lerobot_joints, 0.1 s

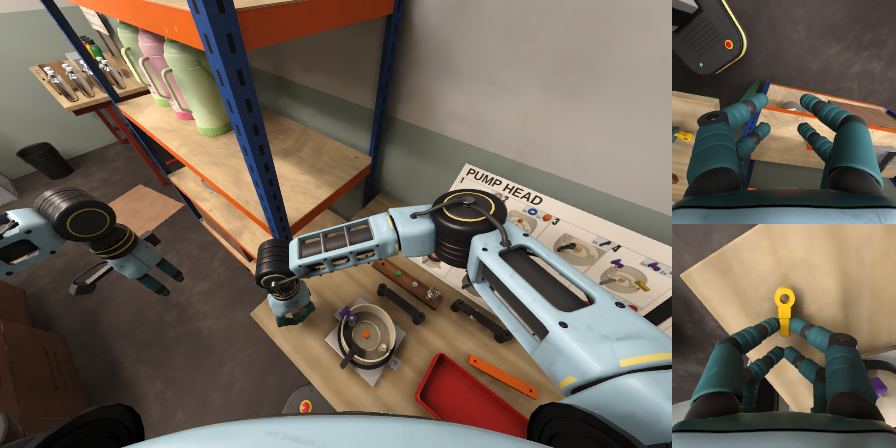R joints 80 -3 -106 92 -99 76 -19, 314 100 33, -4 -2 -100, 44 -90 0, 8, tips 19 -11 131, 19 13 131, -19 6 130, -19 -7 131. L joints 63 94 -72 124 86 -81 -89, 357 387 126, 0 0 -100, 49 87 0, 32, tips 19 24 131, 19 -24 131, -19 -24 131, -19 24 131. Torso joints 723. Base. Camera 130 3 598, 64 0 -77, 0 -100 0
{"right_j1.pos": 79.5, "right_j2.pos": -3.5, "right_j3.pos": -105.5, "right_j4.pos": 92.0, "right_j5.pos": -98.7, "right_j6.pos": 76.4, "right_j7.pos": -18.5, "right_grip.pos": 7, "right_thumb_x.pos": 18.5, "right_thumb_y.pos": -11.0, "right_thumb_z.pos": 131.2, "right_index_x.pos": 18.6, "right_index_y.pos": 13.0, "right_index_z.pos": 131.4, "right_middle_x.pos": -18.6, "right_middle_y.pos": 6.0, "right_middle_z.pos": 130.4, "right_ring_x.pos": -18.6, "right_ring_y.pos": -6.6, "right_ring_z.pos": 130.5, "left_j1.pos": 62.6, "left_j2.pos": 94.2, "left_j3.pos": -72.0, "left_j4.pos": 123.8, "left_j5.pos": 86.3, "left_j6.pos": -81.0, "left_j7.pos": -88.9, "left_grip.pos": 29, "left_thumb_x.pos": 18.5, "left_thumb_y.pos": 24.1, "left_thumb_z.pos": 131.1, "left_index_x.pos": 18.6, "left_index_y.pos": -24.2, "left_index_z.pos": 131.2, "left_middle_x.pos": -18.6, "left_middle_y.pos": -23.7, "left_middle_z.pos": 130.8, "left_ring_x.pos": -18.6, "left_ring_y.pos": 24.1, "left_ring_z.pos": 130.8, "t1.pos": 723.1, "forward.pos": 0.0, "left.pos": 0.0, "turn_left.pos": 0.0}

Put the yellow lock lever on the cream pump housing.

{"right_j1.pos": 83.6, "right_j2.pos": 0.8, "right_j3.pos": -103.1, "right_j4.pos": 96.4, "right_j5.pos": -95.6, "right_j6.pos": 78.9, "right_j7.pos": -30.9, "right_grip.pos": 0, "right_thumb_x.pos": 18.5, "right_thumb_y.pos": -7.3, "right_thumb_z.pos": 130.0, "right_index_x.pos": 18.6, "right_index_y.pos": 5.5, "right_index_z.pos": 128.8, "right_middle_x.pos": -18.6, "right_middle_y.pos": 0.8, "right_middle_z.pos": 128.7, "right_ring_x.pos": -18.6, "right_ring_y.pos": -2.0, "right_ring_z.pos": 128.5, "left_j1.pos": 62.6, "left_j2.pos": 94.2, "left_j3.pos": -72.0, "left_j4.pos": 123.8, "left_j5.pos": 86.3, "left_j6.pos": -81.0, "left_j7.pos": -88.9, "left_grip.pos": 28, "left_thumb_x.pos": 18.5, "left_thumb_y.pos": 23.8, "left_thumb_z.pos": 131.1, "left_index_x.pos": 18.6, "left_index_y.pos": -24.0, "left_index_z.pos": 131.1, "left_middle_x.pos": -18.6, "left_middle_y.pos": -23.7, "left_middle_z.pos": 130.7, "left_ring_x.pos": -18.6, "left_ring_y.pos": 24.1, "left_ring_z.pos": 130.8, "t1.pos": 723.1, "forward.pos": -0.1, "left.pos": 0.0, "turn_left.pos": 0.0}
